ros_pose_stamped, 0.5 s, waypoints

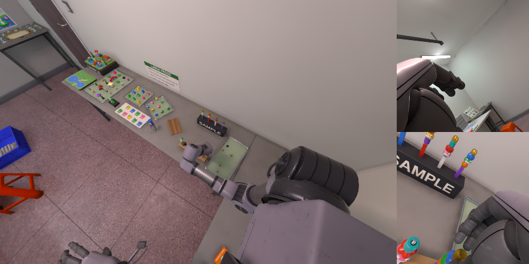R 350 -346 163, 0 1 -100, -24 -97 0, 21, tips 15 29 124, 22 65 125, 5 65 125, -11 40 66, -27 37 59. L 444 257 384, 75 26 -61, -59 -17 -79, 96, tips 15 12 123, 26 -105 124, 5 -106 125, -16 -106 122, -40 -102 103. Base. Camera 197 -56 983, 28 -42 -87, -83 -55 0
right_pose: {position: {x: 0.3504, y: -0.3457, z: 0.1629}, orientation: {x: -0.993, y: 0.121, z: 0.001, w: 0.002}}
right_gripper: {position: 0.0211}
right_thumb: {thumb_x: 0.0147, thumb_y: 0.0289, thumb_z: 0.1242}
right_index: {index_x: 0.0221, index_y: 0.0652, index_z: 0.1253}
right_middle: {middle_x: 0.0050, middle_y: 0.0649, middle_z: 0.1255}
right_ring: {ring_x: -0.0113, ring_y: 0.0398, ring_z: 0.0659}
right_little: {little_x: -0.0270, little_y: 0.0374, little_z: 0.0595}
left_pose: {position: {x: 0.4442, y: 0.2572, z: 0.3841}, orientation: {x: -0.721, y: 0.533, z: -0.250, w: 0.366}}
left_gripper: {position: 0.0960}
left_thumb: {thumb_x: 0.0150, thumb_y: 0.0120, thumb_z: 0.1231}
left_index: {index_x: 0.0259, index_y: -0.1054, index_z: 0.1244}
left_middle: {middle_x: 0.0050, middle_y: -0.1062, middle_z: 0.1253}
left_ring: {ring_x: -0.0161, ring_y: -0.1063, ring_z: 0.1217}
left_little: {little_x: -0.0397, little_y: -0.1020, little_z: 0.1032}
base: {forward: 0.0000, left: 0.0000, turn_left: 0.000}

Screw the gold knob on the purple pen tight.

right_pose: {position: {x: 0.3466, y: -0.3435, z: 0.1609}, orientation: {x: -0.927, y: -0.375, z: -0.001, w: 0.000}}
right_gripper: {position: 0.0212}
right_thumb: {thumb_x: 0.0143, thumb_y: 0.0287, thumb_z: 0.1242}
right_index: {index_x: 0.0224, index_y: 0.0654, index_z: 0.1253}
right_middle: {middle_x: 0.0050, middle_y: 0.0650, middle_z: 0.1255}
right_ring: {ring_x: -0.0113, ring_y: 0.0398, ring_z: 0.0660}
right_little: {little_x: -0.0273, little_y: 0.0373, little_z: 0.0596}
left_pose: {position: {x: 0.4431, y: 0.2574, z: 0.3829}, orientation: {x: -0.723, y: 0.533, z: -0.248, w: 0.362}}
base: {forward: -0.0003, left: 0.0000, turn_left: 0.000}
